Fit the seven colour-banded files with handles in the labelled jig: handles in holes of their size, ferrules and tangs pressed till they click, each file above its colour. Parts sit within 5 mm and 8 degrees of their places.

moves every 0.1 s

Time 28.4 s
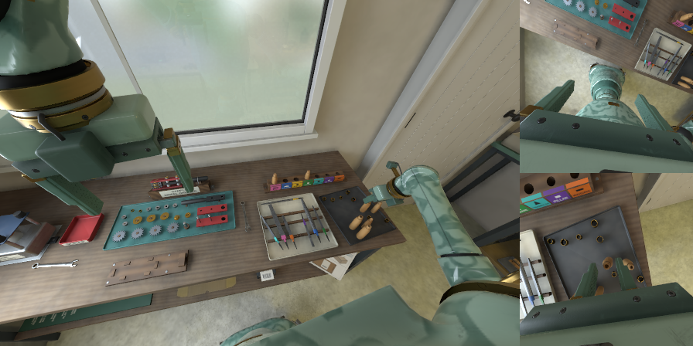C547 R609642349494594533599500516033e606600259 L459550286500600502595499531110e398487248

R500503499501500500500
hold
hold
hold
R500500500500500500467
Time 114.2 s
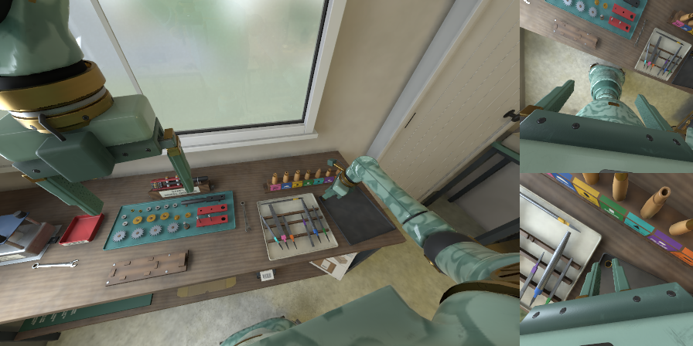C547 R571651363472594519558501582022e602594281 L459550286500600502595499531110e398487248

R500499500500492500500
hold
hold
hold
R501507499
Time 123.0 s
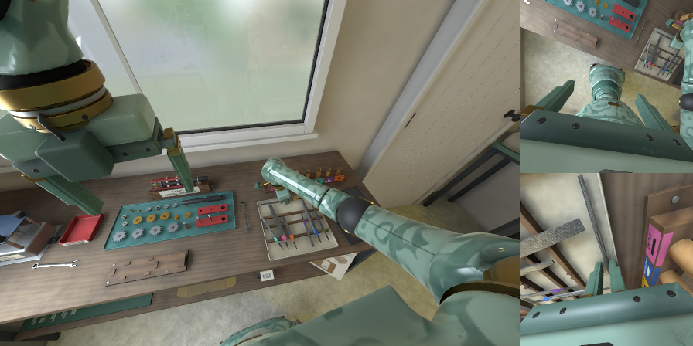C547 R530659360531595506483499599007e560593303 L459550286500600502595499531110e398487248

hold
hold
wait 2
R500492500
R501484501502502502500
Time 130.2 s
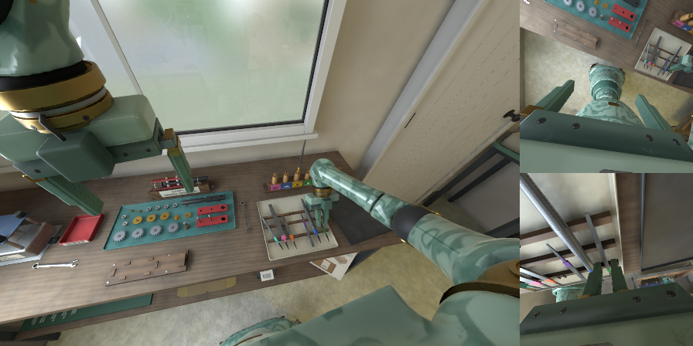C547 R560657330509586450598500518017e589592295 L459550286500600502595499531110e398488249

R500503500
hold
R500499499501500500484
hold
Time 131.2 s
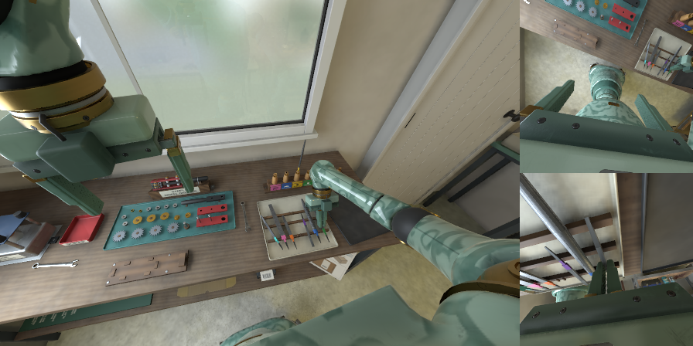C547 R560656330509587451598500518005e590592295 L459550286500600502595499531110e398487249

R498478517514500503500
R497473532527500506500
R497470544538500507500
R495469551544501508500e521505474
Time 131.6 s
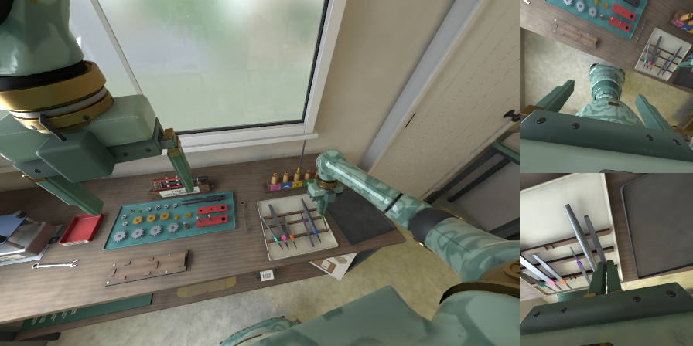C547 R559646342503599484598500518005e599589291 L459550286500600502595499531110e398488249

R495468555547500509500
R495466556548500509500
R495464555548500509500
R495463554547500509500
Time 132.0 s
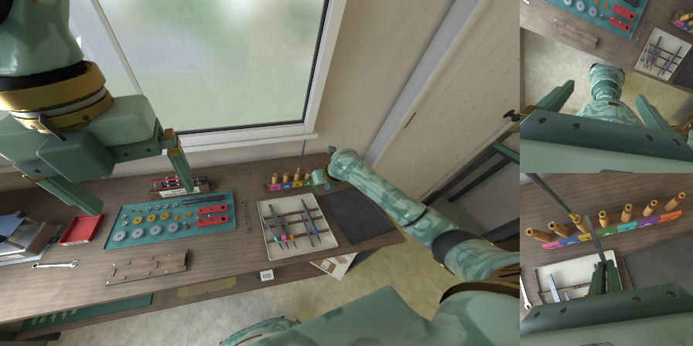C547 R557632365491587549599501517005e605592280 L459550286500600502595499531110e398488249

R494465553543500508500
R494470551537500507500
R495483539523500504500
R497494525
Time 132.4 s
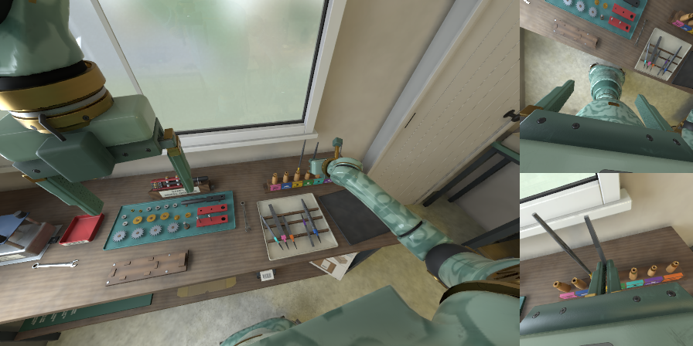C547 R555619385484551584598501518005e601597276 L459550286500600502595499531110e398487248

R498500512
hold
hold
hold
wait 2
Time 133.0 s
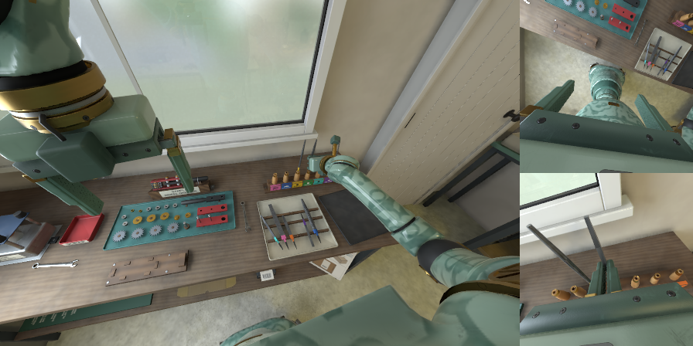C547 R555619389485550585598501518005e599598279 L459550286500600502595499531110e398487249

hold
hold
R502502499
R504505498501500500500
R504509498
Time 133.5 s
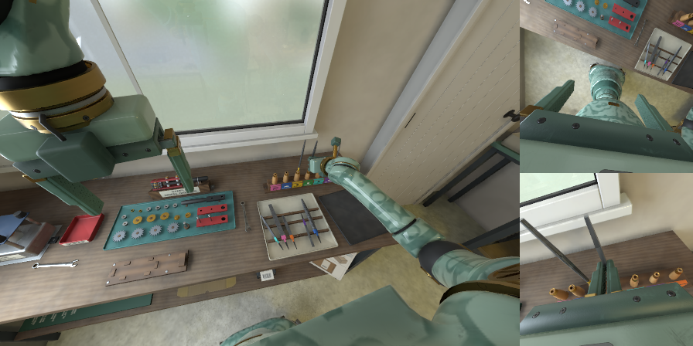C547 R555621388485550585598500518005e599598278 L459550286500600502595499531110e398487249

R502511499
R500508500
hold
R500500499
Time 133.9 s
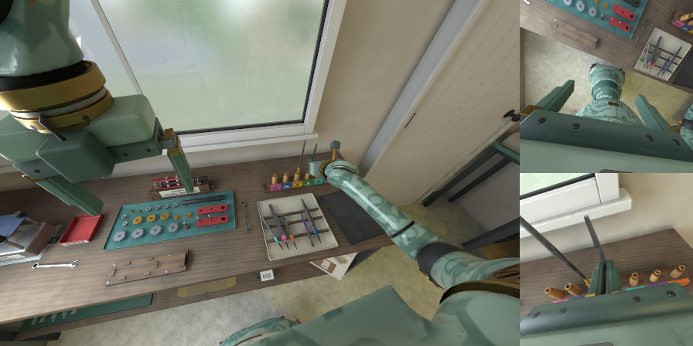C547 R556624388485550585598500518005e598599277 L459550286500600502595499531110e398487248

hold
R500501499
R500508500
R500517500
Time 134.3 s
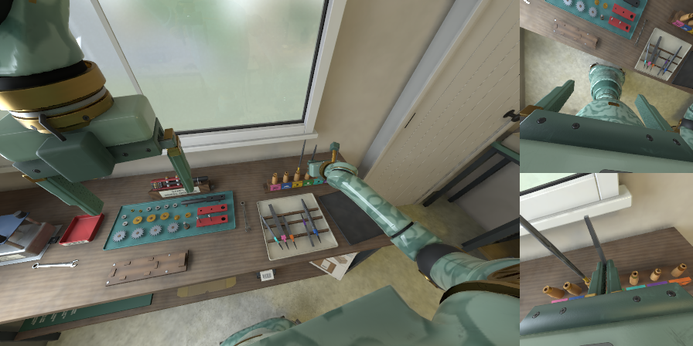C547 R556627388485550585598500518005e598599277 L459550286500600502595499531110e398487249

R500518499
R500514499
R500508499
hold
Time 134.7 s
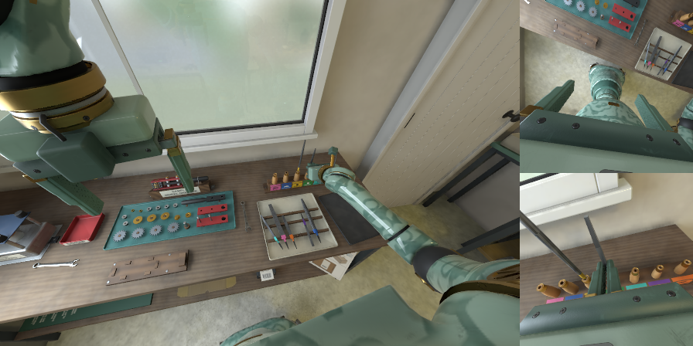C546 R556630389485548586598500518005e597601276 L459550287500600502595499531110e398488249

R500508500
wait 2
R500504500
R500501500
R500499500
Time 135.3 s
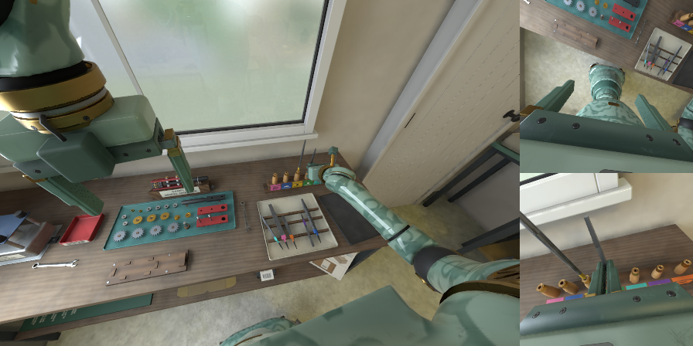C547 R556630388485549586598500518005e597600276 L459550286500600502595499531110e398488249

R500499500499501500516
R500499499
R500498497500500500500
R501497490
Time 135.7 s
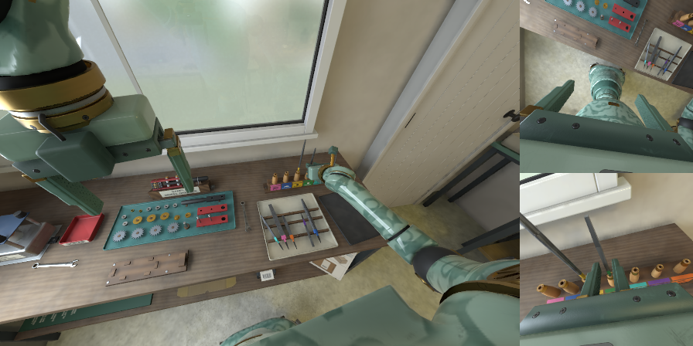C547 R556629388485550586599500517021e597600275 L459550286500600502595499531110e398487249

R503497483500498498500
R501501475500491488500
R498505470501484477494
R496509469501477469500
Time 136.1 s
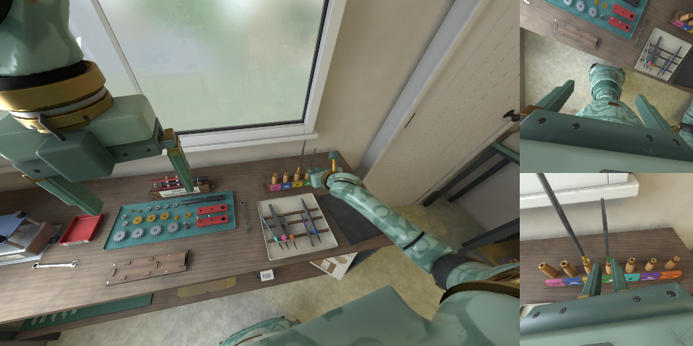C547 R556630378484552584594483529015e604598271 L459550286500600502595499531110e398487249

R495511470501473464500
R495512470501471462500
R494512471501471462500
R494511472502471462500
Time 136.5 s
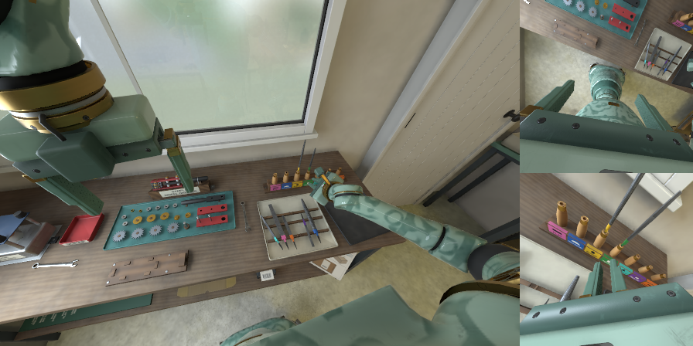C547 R553635366481560578555440559015e614587273 L459550286500600502595499531110e398487249

R495511472502470463500
R495512471501469464500
R495511472501469465500
R494511472501468466500
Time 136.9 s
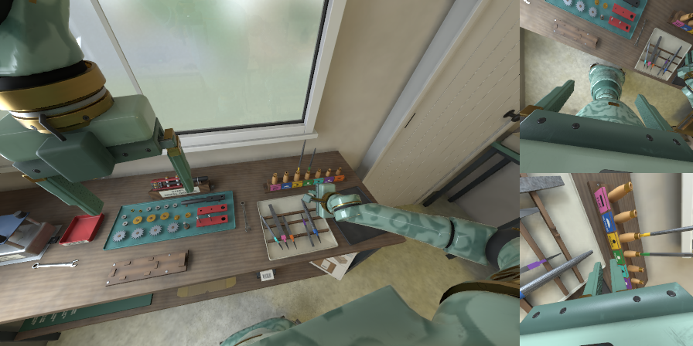C547 R551639355482567572497426567015e618579277 L459550286500600502595499531110e398487249

R494511472501467467500
R494511472501465467500
R494511471501464468500
R494511471500464468500
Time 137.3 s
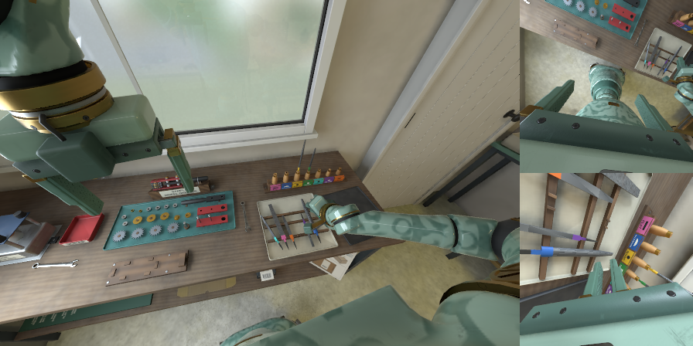C547 R549644344484574566434442548015e619576279 L459550286500600502595499531110e398487249

R495511472500465469500
R495511473500465470500
R495510475500468472500
R496507481499476479500
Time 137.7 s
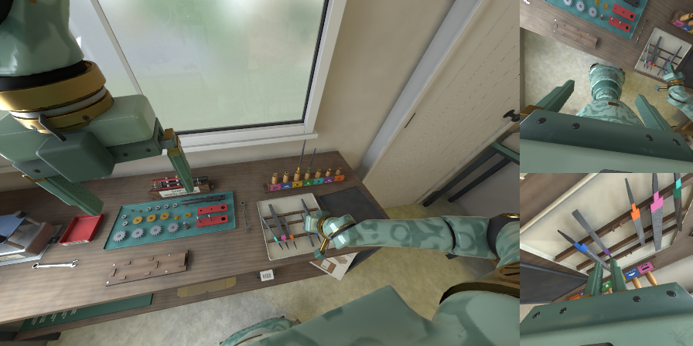C547 R546649331488581558401486498015e617576282 L459550286500600502595499531110e398487249

R498504488499485487500
R499502494500492493500
hold
hold
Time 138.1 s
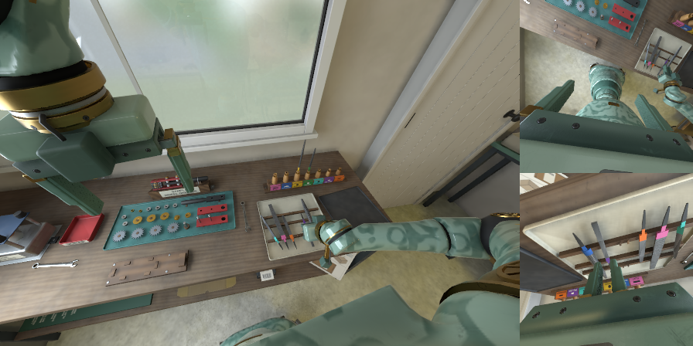C547 R545650327491582556401500484015e616577283 L459550286500600502595499531110e398487249

hold
hold
R500506500
R500513501500500501500
R499517501
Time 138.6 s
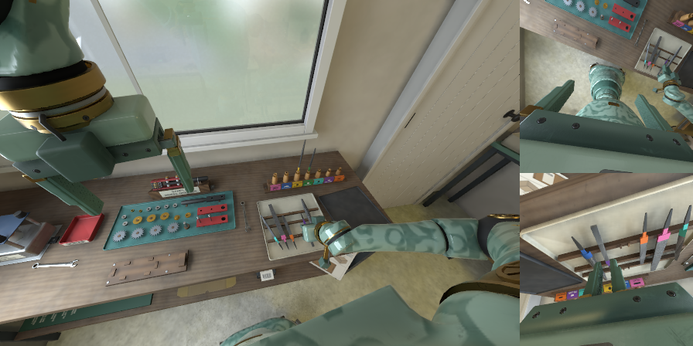C547 R545653328490582556401499484015e616578282 L459550286500600502595499531110e398487249

R499515501501500501500
R499509500
hold
R500500500
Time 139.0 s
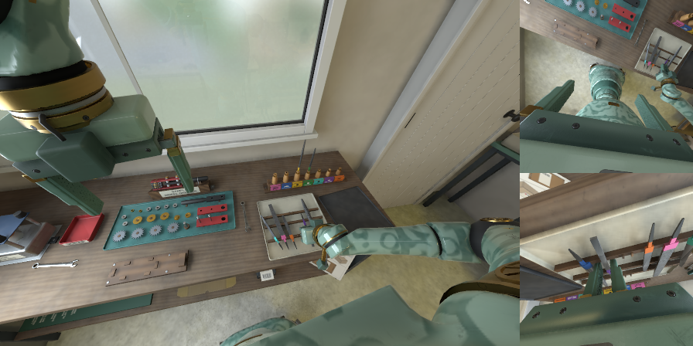C547 R545657328489582557401498484015e614581282 L459550286500600502595499531110e398487249

R500500500500500500485
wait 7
R500499500
hold
hold
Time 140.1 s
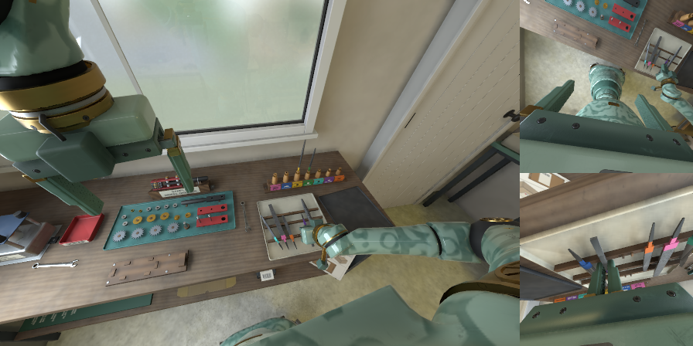C547 R545657328489582557401498484007e614581282 L459550286500600502595499531110e398487249

R500491500
R502484502500503502500
R507479510499513510500
R512479519499523519500
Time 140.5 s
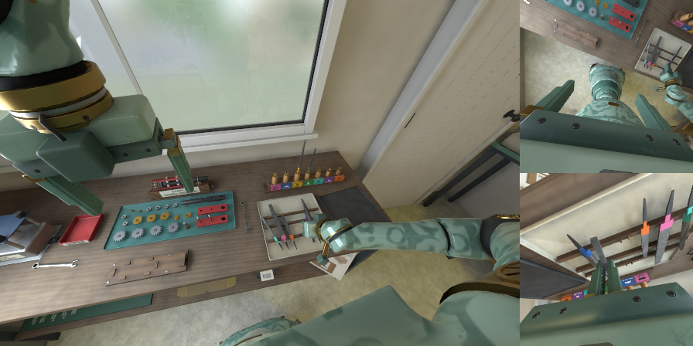C547 R547651331489581558401488496007e617578282 L459550286500600502595499531110e398487249

R517480526499532526500
R519482530500536530500
R519483532500538531500e510485497
R520483532499538532500
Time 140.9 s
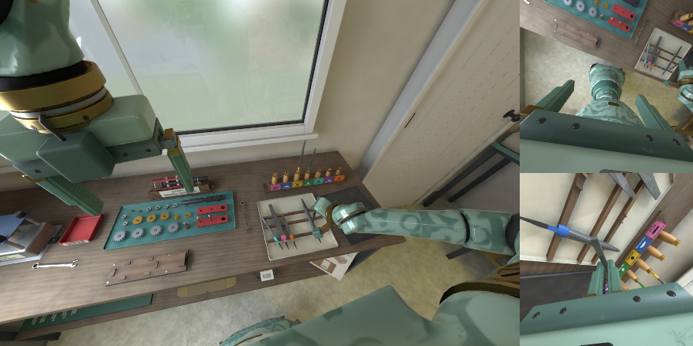C547 R554644342485577563420453538007e621571280 L459550286500600502595499531110e398488249

R520482532499538532500
R521483531498537533500
R521483532498536534500
R521483532498536534500
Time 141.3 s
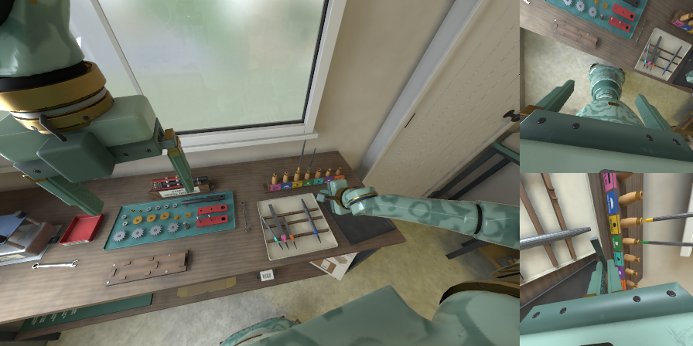C547 R564636358484570569489429570007e624567279 L459550286500600502595499531110e398488249

R520483531497535535500
R520483531497534536500
R520483531498533536500
R520483531498533537500
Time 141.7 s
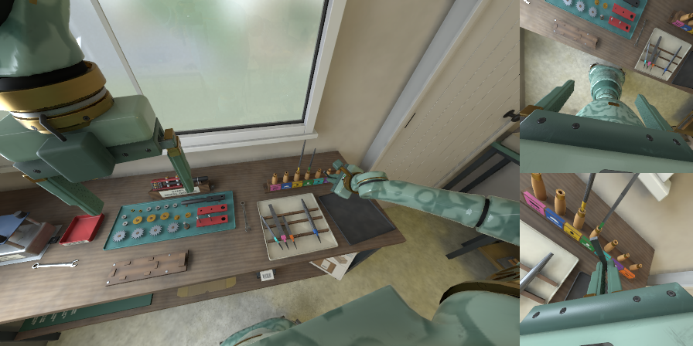C547 R572629371483565574558446560007e625567278 L459550286500600502595499531110e398488249

R520483532498533537500
R520483532498532536500
R518484535498529534500
R514486537499525530500
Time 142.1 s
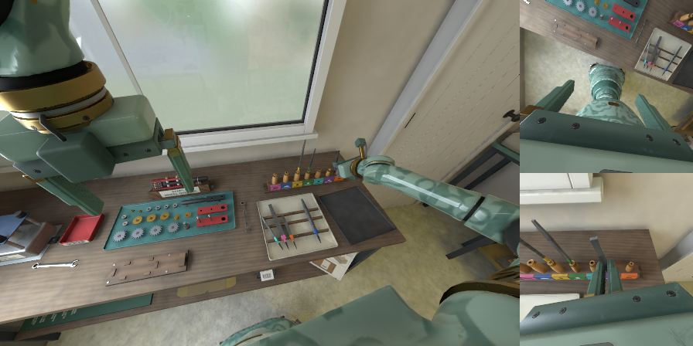C547 R580622385485559579596490526007e622572278 L459550286500600502595499531110e398488249

R506491531499515518500
R500496522500506506500
R498498512
hold
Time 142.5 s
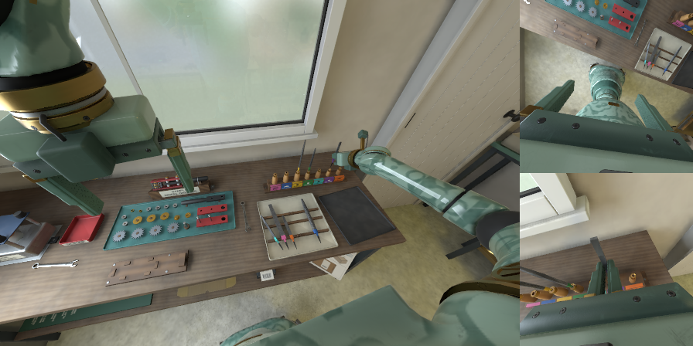C547 R581621394486558580599500517007e617576283 L459550286500600502595499531110e398488248

hold
hold
R500503498
R500506497501500500500
R500510498
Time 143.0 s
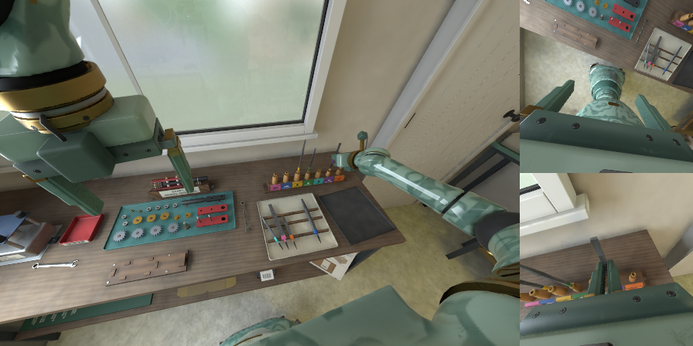C547 R581622393486557581599500517007e617577283 L459550286500600502595499531110e398488249

R500511499
R500508499
hold
R500500500
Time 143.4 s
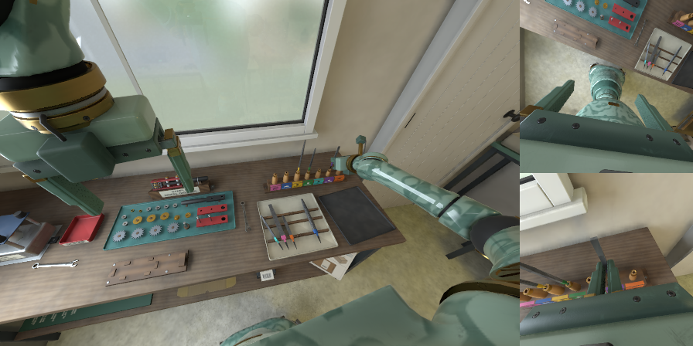C547 R581626393486557581599500517007e615579282 L459550286500600502595499531110e398488249

hold
R500501500
R500509499
R500517499
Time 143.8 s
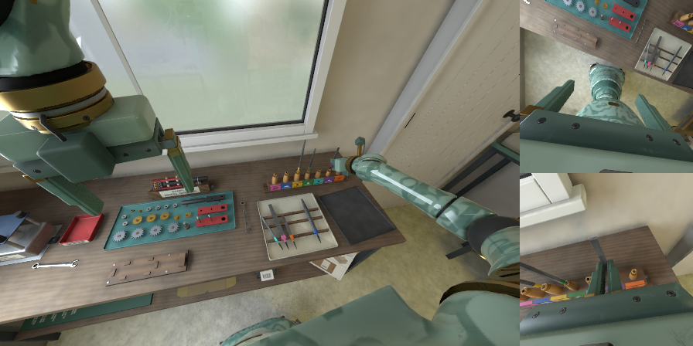C547 R581628393486557581599500517007e615580282 L459550286500600502595499531110e398488249

R500519499
R500515500
R500509499
R500509499
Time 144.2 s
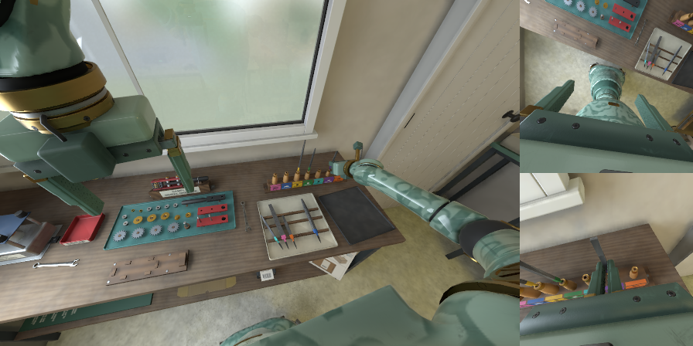C546 R581631394486556582599500517007e613583283 L459550287500600502595499531110e398488249

hold
hold
R500505499
R500501499
R500499499
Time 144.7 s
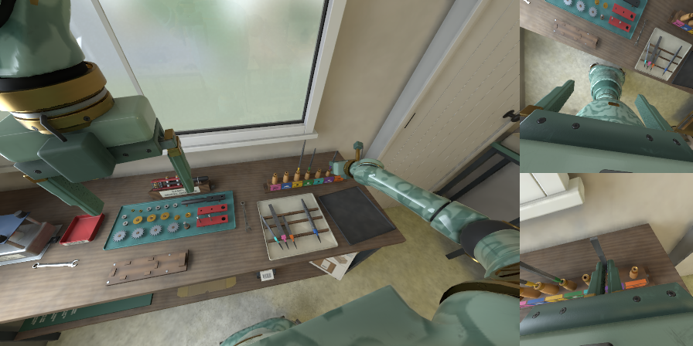C547 R581631393486556582599500517007e613582282 L459550287500600502595499531110e398488249

R500499499499500500515
R500498498
R501498496500500500512
R502498491
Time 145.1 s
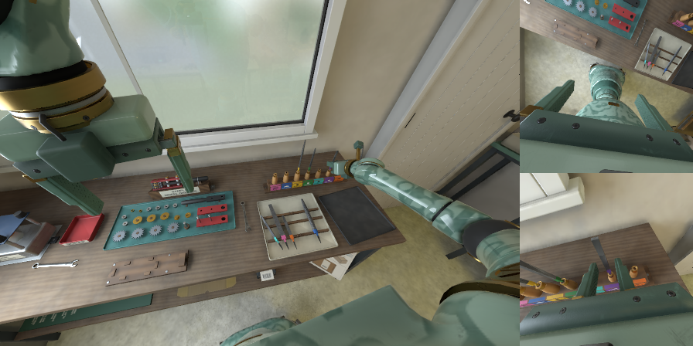C547 R581631392486557581599500517031e614582281 L459550286500600502595499531110e398487249

R501499483498500500500
R495503470489500498500
R487511457479500496500
R480518450469500494500
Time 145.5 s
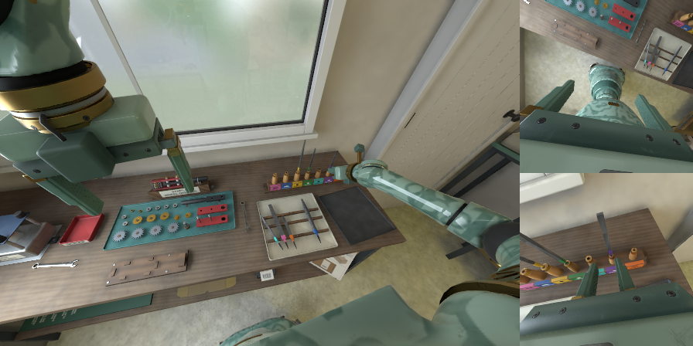C547 R579633381488568572599500517030e618577279 L459550286500600502595499531110e398488249

R475522446462500493500
R472522444458500492500
R470521442457500492500
R470518443458499493500
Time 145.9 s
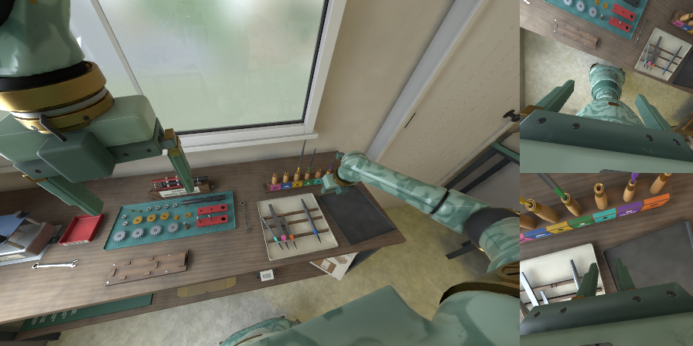C547 R569641361496595531599499516030e613578287 L459550286500600502595499531110e398488249

R471516443458499493500
R472514445459499492500
R474512451463499493500
R480508463471499495500
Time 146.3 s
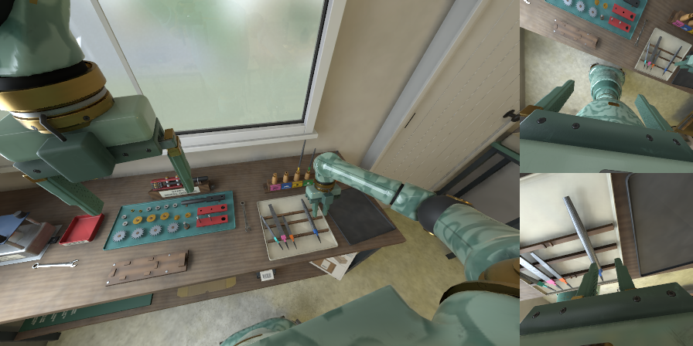C547 R556649335507594468598499518030e598583298 L459550286500600502595499531110e398487249

R487504476481500496500
R494501488491500498500
hold
R500499499499500500500
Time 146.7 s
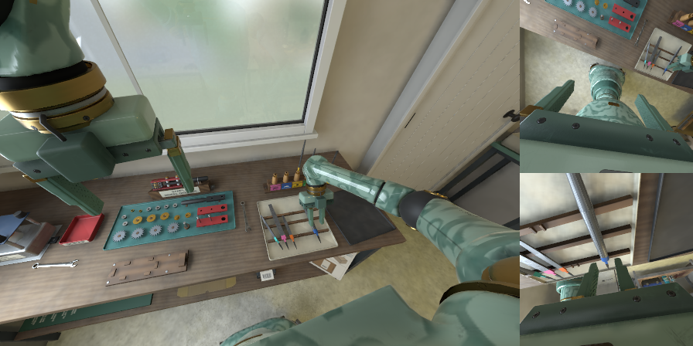C547 R553651329510587452598499518030e593584301 L459550286500600502595499531110e398488249

hold
hold
R497507501
R496515502500500501500
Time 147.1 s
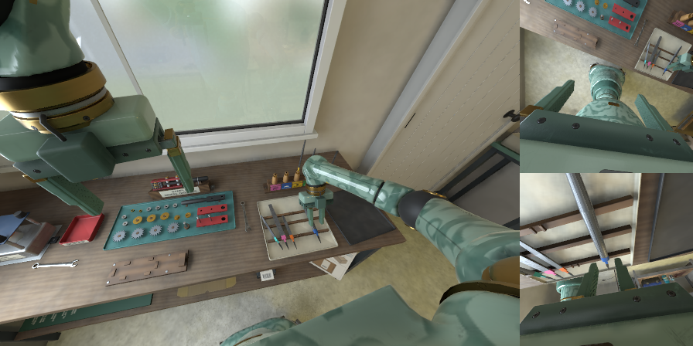C547 R552652329510587451598499518030e591584301 L459550286500600502595499531110e398488249

R497518501
R499517500
R500510499
hold
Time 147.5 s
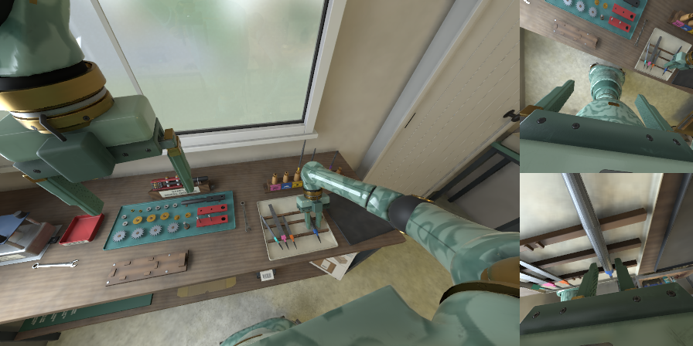C547 R552658329509587451598500518030e588588300 L459550286500600502595499531110e398488249

R500500500
hold
hold
R500499500500500500470
hold
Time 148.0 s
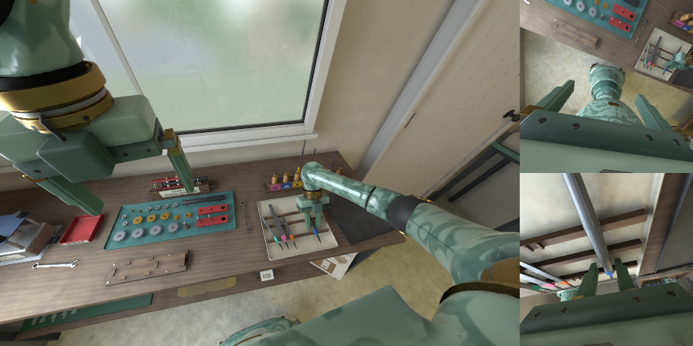C547 R552658329509587451598500518025e588588300 L459550286500600502595499531110e398488249

hold
hold
hold
hold
R500492500
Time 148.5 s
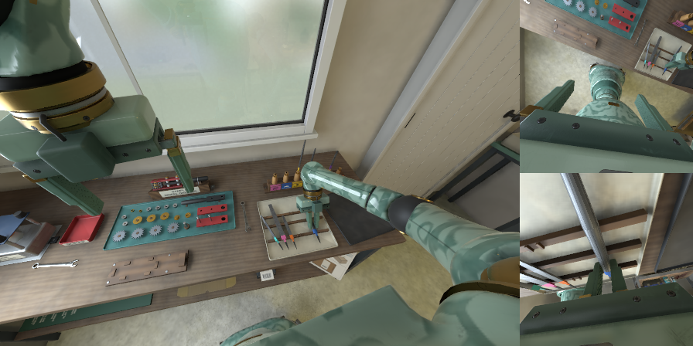C547 R552658329509587451598500518015e588588300 L459550286500600502595499531110e398488249

R499484503503500501500
R493476515514500503500
R486471529527500505500
R481468541538500507500e523496488
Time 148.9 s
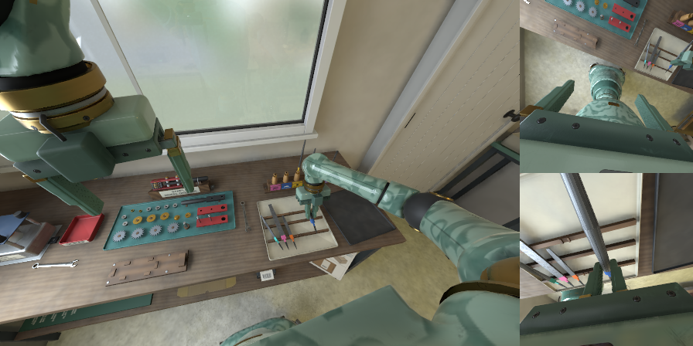C547 R549649336506595470598500518015e594584300 L459550286500600502595499531110e398488249

R478467548544500509500
R477466552547500509500
R476463553548500510500
R476461553549500510500
